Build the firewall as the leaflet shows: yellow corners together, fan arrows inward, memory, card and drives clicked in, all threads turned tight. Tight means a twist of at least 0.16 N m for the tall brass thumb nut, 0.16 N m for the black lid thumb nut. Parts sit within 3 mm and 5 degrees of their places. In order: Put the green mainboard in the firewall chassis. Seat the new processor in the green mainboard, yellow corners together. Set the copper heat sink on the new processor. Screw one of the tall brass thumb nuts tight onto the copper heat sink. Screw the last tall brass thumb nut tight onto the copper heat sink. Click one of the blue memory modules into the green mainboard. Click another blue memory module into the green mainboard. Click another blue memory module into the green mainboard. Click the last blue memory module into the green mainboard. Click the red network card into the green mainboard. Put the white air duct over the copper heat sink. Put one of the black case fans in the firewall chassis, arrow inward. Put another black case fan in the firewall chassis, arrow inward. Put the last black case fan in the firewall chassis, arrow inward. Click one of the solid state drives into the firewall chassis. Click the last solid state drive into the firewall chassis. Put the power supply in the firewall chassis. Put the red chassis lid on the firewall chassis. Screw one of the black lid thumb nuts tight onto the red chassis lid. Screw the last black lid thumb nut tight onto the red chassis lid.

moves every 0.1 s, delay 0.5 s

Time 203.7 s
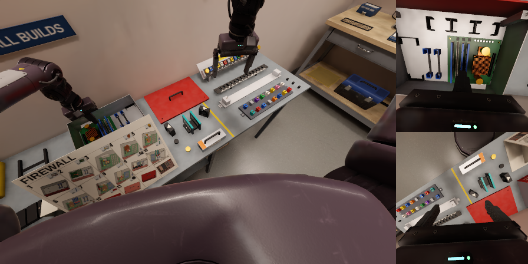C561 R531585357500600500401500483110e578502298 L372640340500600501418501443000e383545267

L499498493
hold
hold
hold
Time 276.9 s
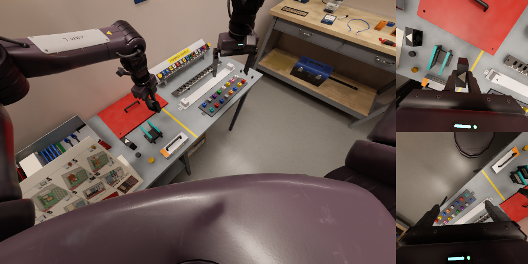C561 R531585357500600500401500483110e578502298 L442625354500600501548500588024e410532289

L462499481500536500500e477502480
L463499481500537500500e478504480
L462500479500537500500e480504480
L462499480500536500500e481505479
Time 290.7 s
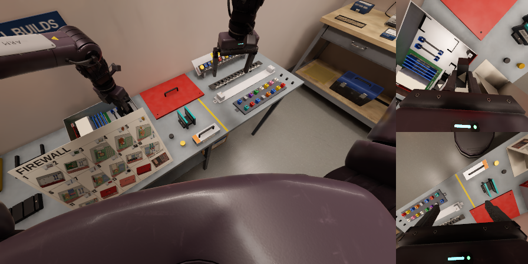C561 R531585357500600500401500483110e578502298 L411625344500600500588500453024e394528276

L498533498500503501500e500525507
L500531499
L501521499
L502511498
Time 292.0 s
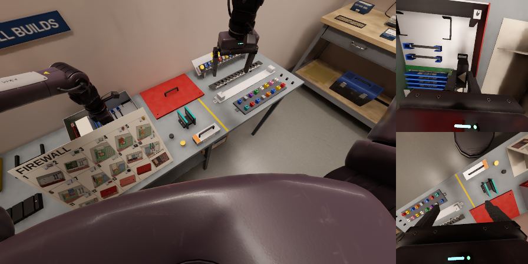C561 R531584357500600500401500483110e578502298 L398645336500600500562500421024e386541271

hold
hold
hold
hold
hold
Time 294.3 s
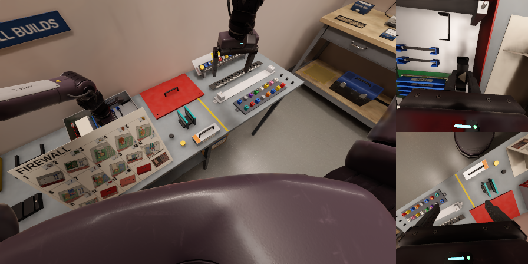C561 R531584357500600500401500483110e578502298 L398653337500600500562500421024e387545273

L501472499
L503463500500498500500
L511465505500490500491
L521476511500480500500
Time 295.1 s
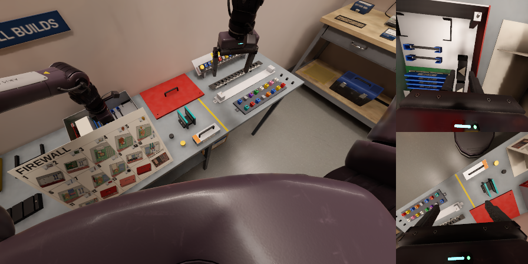C561 R531584357500600500401500483110e578502298 L399641337500600501564500423025e386539270

L527499514500473500500
L517499508500483500500
L509499504501491500500
hold
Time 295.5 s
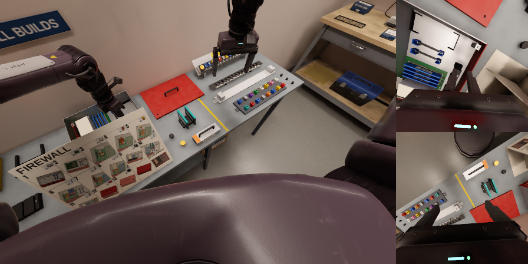C561 R531584357500600500401500483110e578502298 L412636346500600500592500460023e394541280

hold
L500499499500500500500
hold
hold
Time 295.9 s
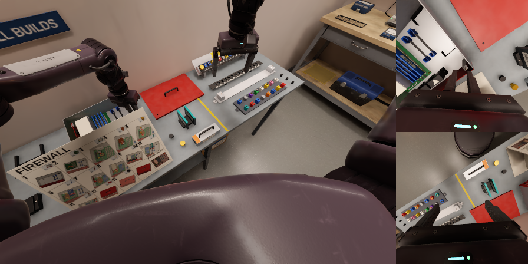C561 R531584357500600500401500483110e578502298 L422636352500600500600500494023e400544285

B503498496
B510492484
B520484467
B528476454
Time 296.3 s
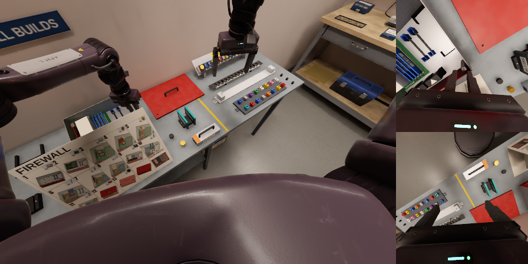C561 R531584357500600500401500483110e578502298 L423636352500600500600500495023e401544285

B532473448
B532473449
B526478458
B517486473
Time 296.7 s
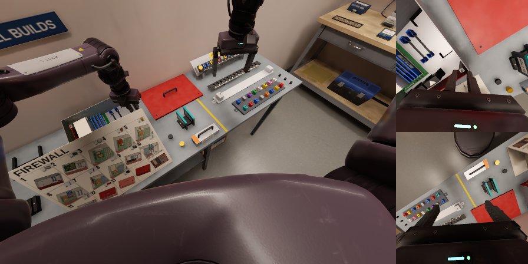C561 R531584358501600500401501483110e582502301 L423636353500600500600500496023e404544290

B506495490
hold
hold
hold
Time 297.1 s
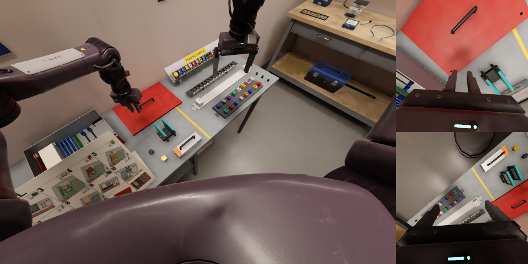C562 R531585357500600499401500483110e579502296 L423636351499600499600500495023e401544285

hold
hold
hold
hold
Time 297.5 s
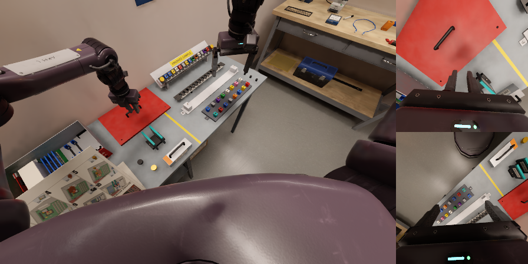C561 R530584356500600500401500483110e578502298 L422635351500600500600500495023e399544284

hold
hold
L507499493500493500500e501500501
L516500487500486500500e499495499
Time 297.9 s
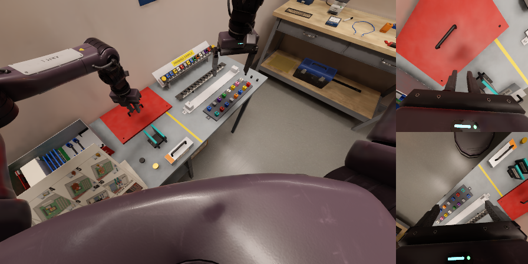C561 R531585357500600500401500483110e578502298 L423636352500600500600500495023e400544284

L525500480500478500500e500491499
L531499474500471500500e498495498
L533498471500468500500e499497499
L533500471500468500500e500499500
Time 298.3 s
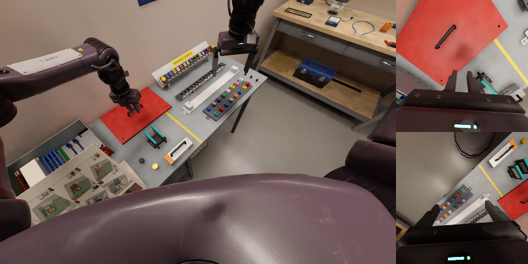C561 R531584357500600500401500483110e578502298 L423636352500600500600500497023e400544285

L531503473500470500500e502502502
L528506477500474499500e505501504
L520511484500481499500e506503505
L511515489500489500500
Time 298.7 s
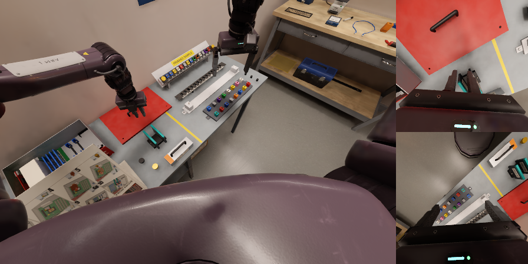C561 R531584357500600500401500483110e578502298 L434636343500600500594500533023e398540283

L504514494500495500500
L501510497
L499505499
hold
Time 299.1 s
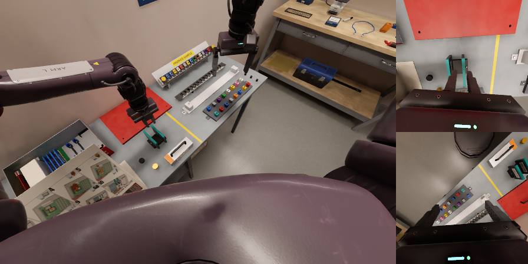C561 R531585357500600500401500483110e578502298 L447638332500600500573500568023e399541284

hold
hold
hold
hold
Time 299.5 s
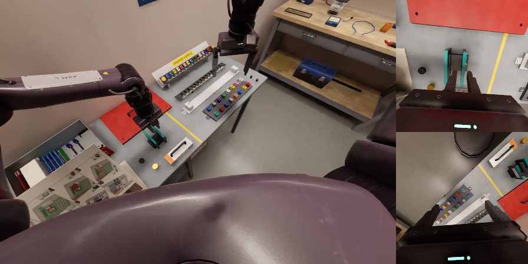C561 R531585357500600500401500483110e578502298 L449644330500600500568500573023e399544284

L501499500
hold
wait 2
L502505500
L503511501
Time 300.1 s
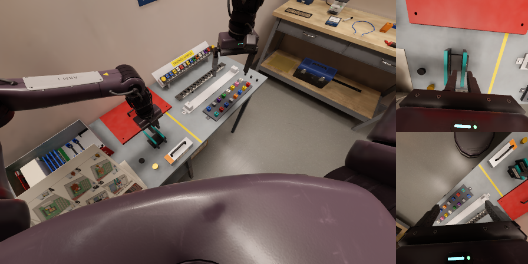C561 R531585357500600500401500483110e578502298 L449644331500600500568500573023e399544284

L502514501
L501513500
L500513499
L500512498500500500477
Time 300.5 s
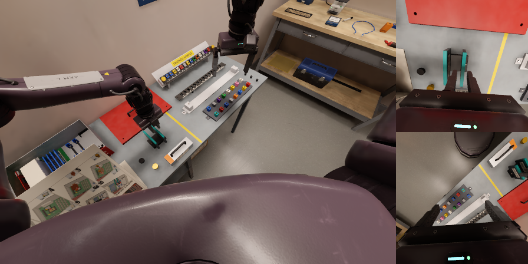C561 R531585357500600500401500483110e578502298 L449644331500600500568500573023e400544285

L500507498
hold
hold
hold
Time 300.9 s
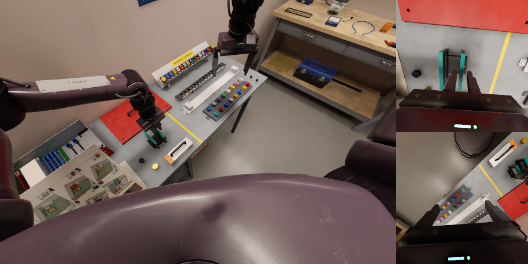C561 R531585357500600500401500483110e578502298 L450650332500600500568500573023e402548286

hold
L500498500
L500492500
L500485499
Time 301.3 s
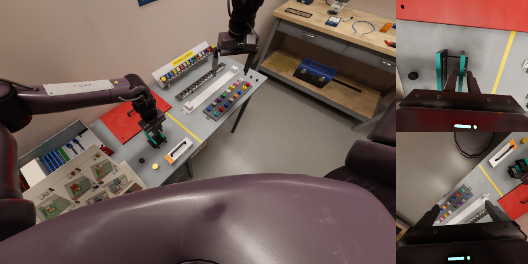C561 R531585357500600500401500483110e578502298 L450653331500600500568500573019e402549286

L501476499
L501468499
L500461498e500479498
L499458498500499500500e501472497
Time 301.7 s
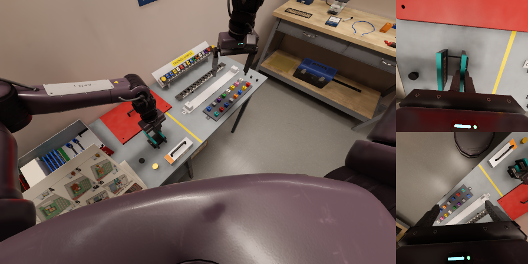C561 R531585357500600500401500483110e578502298 L450653331500600500568500573008e402548286

L495461498500495500500e499471494
L488468496500490500500e497473491
L477479494499481500500e490483487
L466489492499472500500e482496483
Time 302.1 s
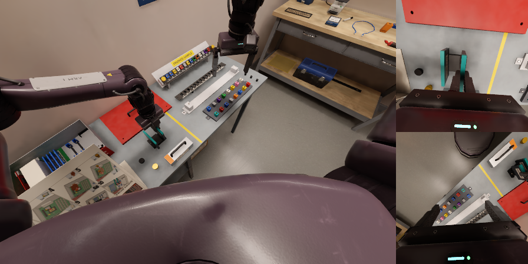C561 R531585357500600500401500483110e578502298 L450643331500600500568500573008e400544285

L459496491500466500500e477504479
L456499490500463500500e477505477
L456500489500463500500
L457499490500463501500e482503478
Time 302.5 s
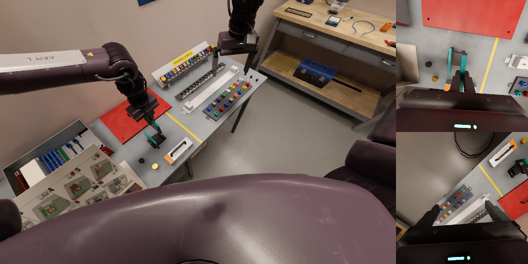C561 R530584357500600500401500483110e577502298 L446625331500600501559499581008e396530279

L457499490500463501500e486499479
L457499490500463500500e487501479
L457499490500462500500
L457499490500462501500
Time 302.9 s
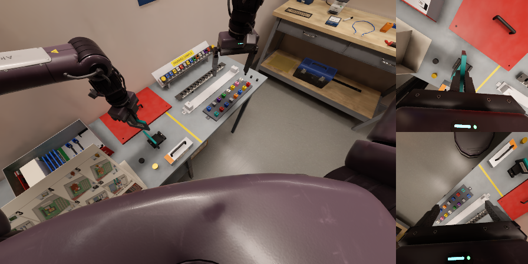C561 R531584357500600500401500483110e578502298 L428624327501600500511500599008e386532268

L457499490500463501500
L458499490500463500500
L458499490500463500500
L458499490500463500500e495503487
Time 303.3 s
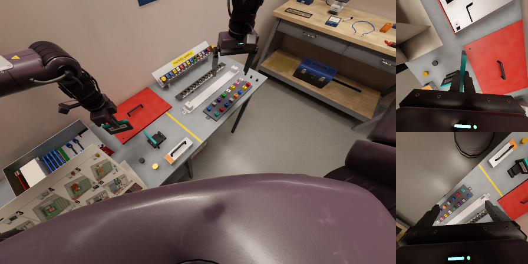C561 R531584357500600500401500483110e578502298 L409624323501600500455500589008e379533257

L457499490500463501500
L457498490500463501500
L458499490500463500500
L458499490500463500500
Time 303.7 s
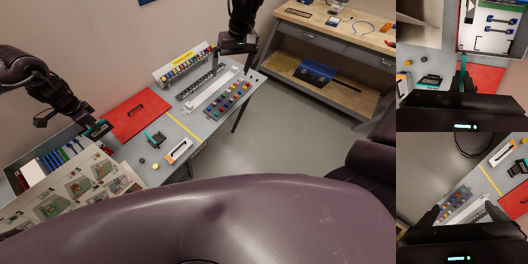C561 R531584357500600500401500483110e578502298 L390624319500600500413500550008e374537248

L458499490500463501500
L459499491500464501500
L462502491500466500500e502500508
L467507492500470500500
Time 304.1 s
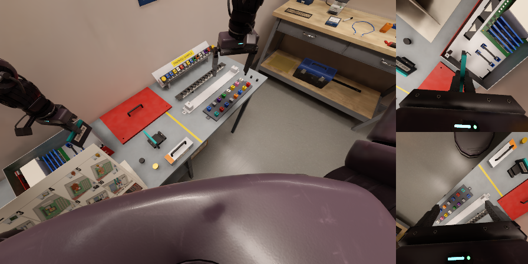C561 R531584357500600500401500483110e578502298 L373624316500600500400500502008e373538244

L478517494500480501500
L489528496500490501500
L497532498
L501530499500499500500
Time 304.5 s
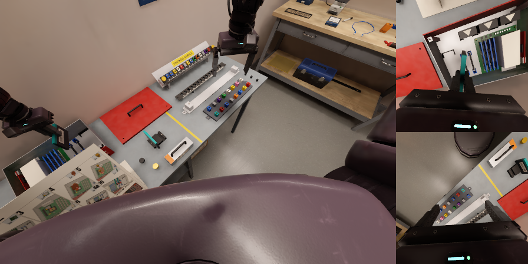C561 R531584357500600500401500483110e578502299 L352625311501600500418500443008e373540243

L502522499
L502513499
hold
hold
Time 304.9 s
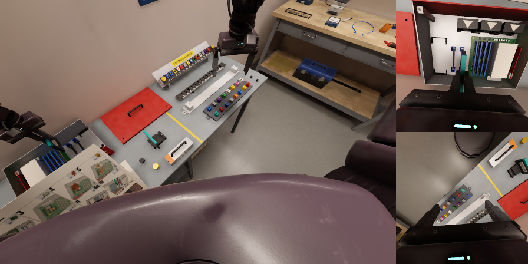C561 R531584357500600500401500483110e578502299 L343633310500600500435500424008e373543245

hold
L501499499
L501499499
hold
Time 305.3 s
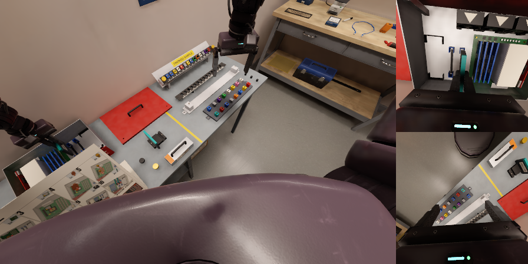C561 R531585357500600500401500483110e578502298 L343644309500600499436500423008e374547247

hold
L503498498
hold
hold
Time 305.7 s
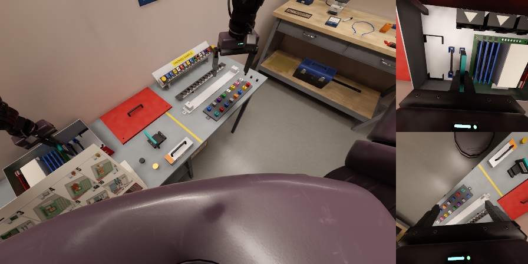C561 R531584357500600500401500483110e578502298 L343644310500600500436500423008e374547247

hold
hold
hold
hold
hold
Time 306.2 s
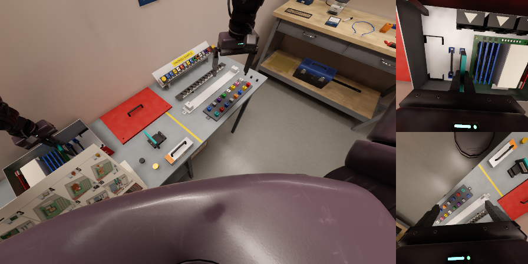C561 R531584357500600500401500483110e578502298 L343644309500600500436500423008e373547247

hold
L502500500
L503503501501500501500
L503507501
L502510499
L501513499
L501514498
L501508499
hold
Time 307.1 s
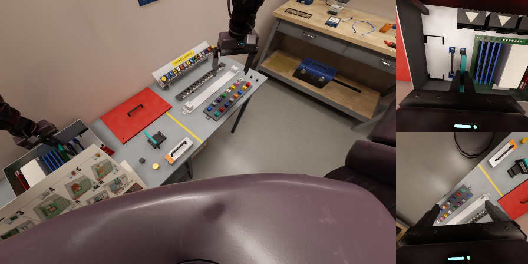C561 R531584357500600500401500483110e578502298 L343645310500600500436500423008e374547247

hold
L502499499
hold
L502504497
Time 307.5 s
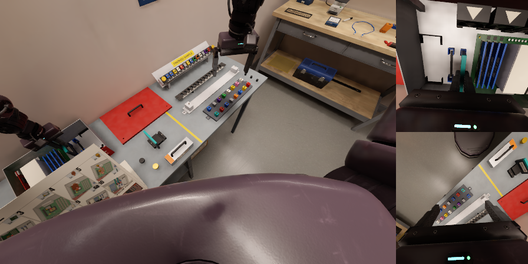C561 R531584357500600500401500483110e578502298 L343651310500600500436500423008e374550249

L502509494
L502514492
L503518490
L503519489
L503518490
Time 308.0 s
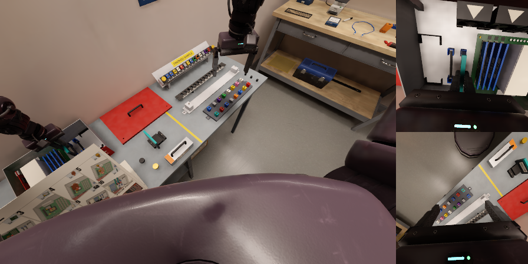C561 R531584357500600500401500483110e578502299 L343652310499600501436500423008e374550249

L502511493
L502503496
L502498498
L501494499498500498500
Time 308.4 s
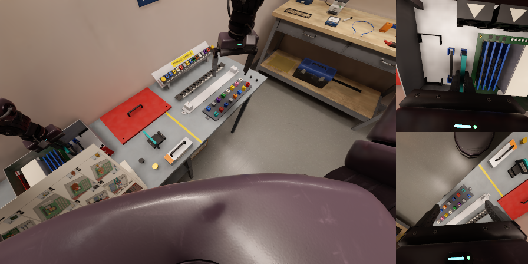C561 R530585357500600500401500483110e577502299 L342652311498600502436501423008e372551249

L501493499
hold
hold
hold
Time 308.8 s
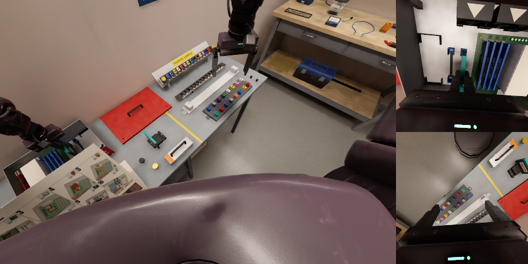C561 R531585357500600500401500483110e578502299 L343652310498600502436500423008e374550248

L501495499
L502498498499500499510
L502498498499500499509
hold
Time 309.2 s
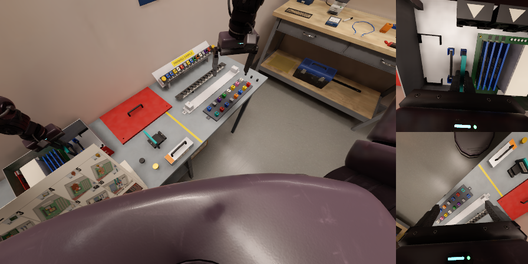C561 R531584357500600500401500483110e579502298 L344652310499600501436500423008e374550248

hold
L501498499
L501490498500500500500
L502480498
L504470499500502500500
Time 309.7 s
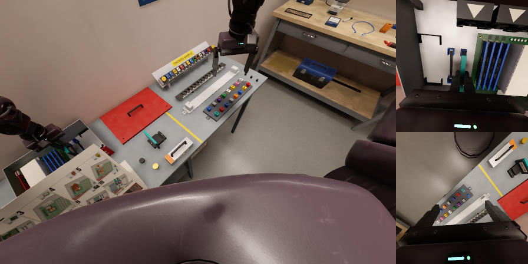C561 R531584357500600500401500483110e578502298 L343652310499600501436500423017e374550249

L507466501500506500506e500487498
L515473504500515500500e501487501
L524483507500524500500
L531492510499531500500
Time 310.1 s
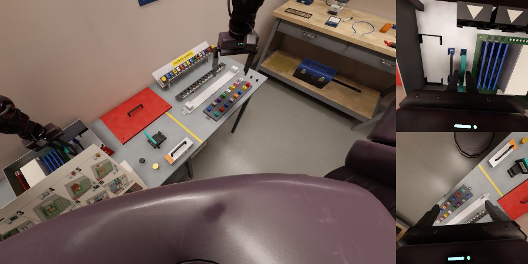C561 R531585357500600500401500483110e578502298 L343649310500600500436500423017e374549247

L535498512499535500500
L537500512500537500500
L537499512501538500500
L537498512500538500500e506492515
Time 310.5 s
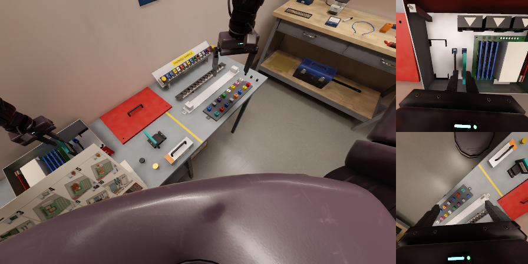C561 R531584357500600500401500483110e578502299 L348637312500600501424500435017e373543245

L537499512500537500500
L537499512500537500500
L538499510500537500500
L539499508500538500500
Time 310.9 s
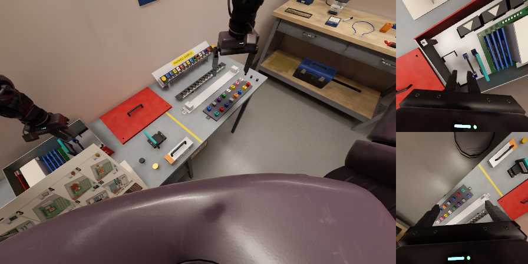C561 R531584357500600500401500483110e578502298 L363636317500600500401500483023e374542247

L540499506500538500500
L542499503500537500500e509491516
L544498500500537500500
L544499497500537500500
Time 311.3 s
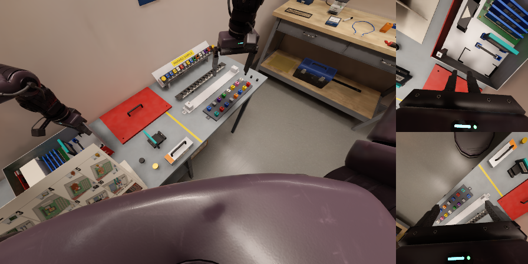C561 R531584357500600500401500483110e578502298 L376636322500600500406500533023e376540252

L545499496500537500500
L546499496500537500500
L546499496500537500500e515491520
L546499496500538499500
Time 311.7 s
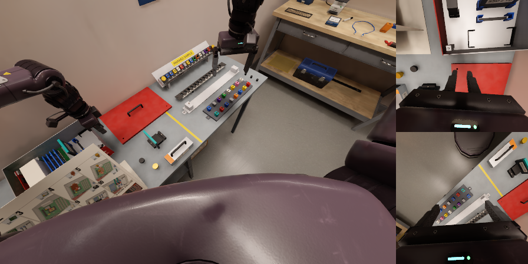C561 R531584357500600500401500483110e578502298 L396636325499600500445500583023e380536260

L545499496500537499500
L543501496500535500500
L540504496500533500500
L530510497500524500500
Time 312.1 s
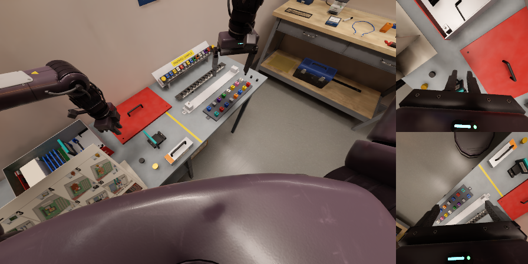C561 R531584357500600500401500483110e578502298 L416636324499600500499500600023e384534266

L518516498500514500500
L508515499500507500500e509505510
L502511498e505504506
Le501502502
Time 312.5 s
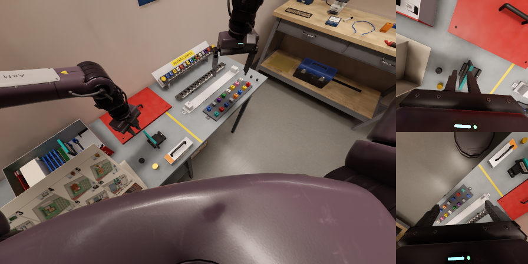C561 R531584357500600500401500483110e578502298 L433636323500600500546500589023e390532273

hold
L500499499
hold
L500500499
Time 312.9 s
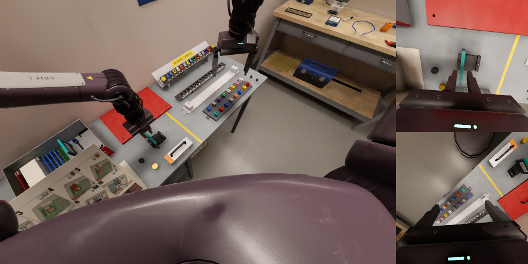C561 R530584357500600500401500483110e578502298 L442642322499600500568501573023e396534279

hold
L499500499
L498500499
hold
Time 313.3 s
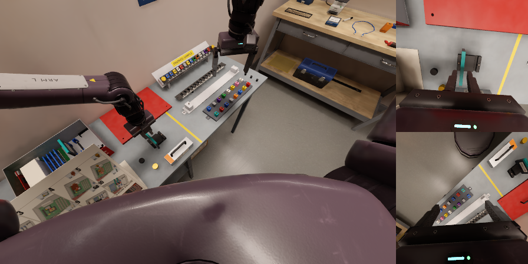C561 R531584357500600500401500483110e578502298 L442643322499600500568500573023e396534280

L500500499
hold
hold
L501505499
L502511498
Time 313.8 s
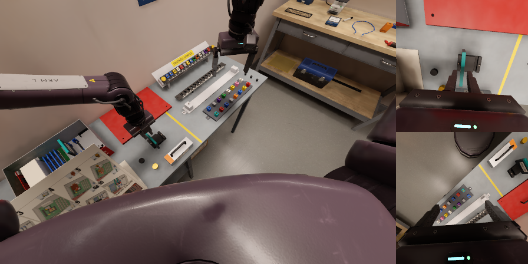C561 R531584357500600500401500483110e578502298 L441644322500600500568500573023e395534279

L501513498
L500513499
L500513498
L500511499500500499477
L500506499
